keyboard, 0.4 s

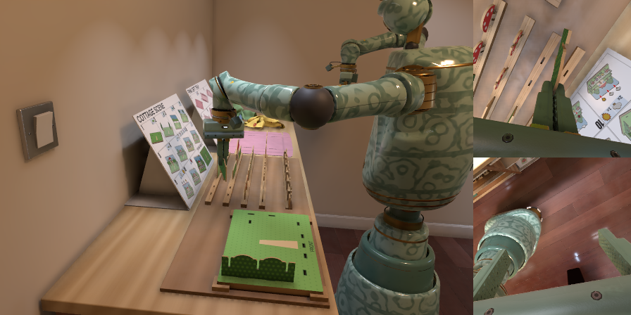R 486 229 1525, 1 100 0, 39 0 92, 110. L -29 331 939, 0 100 0, -98 0 -19, 2. Base. Camera 461, 1 32 95, 100 -3 0

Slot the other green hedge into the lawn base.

L> d23 r2 s27 q16 x2
